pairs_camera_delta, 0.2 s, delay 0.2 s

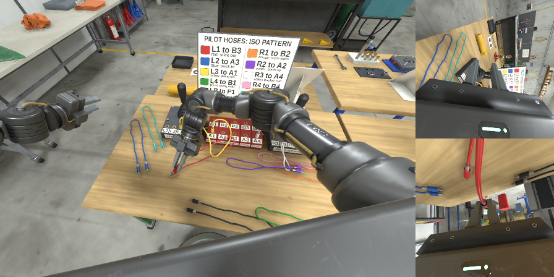R -124 113 659, -38 91 17, 88 41 -25, 13. L -401 -125 578, 19 -44 88, 51 -72 -47, 27. Base. Head -10 53. Camera 692, 0 -60 -80

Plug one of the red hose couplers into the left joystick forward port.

R: position x=-30 y=-66 z=-26 rotation rx=+22.3 ry=-18.8 rz=-1.0 grip=-13 | L: position x=+0 y=+0 z=+0 | base forward=+0 left=+0 turn_left=+0.0
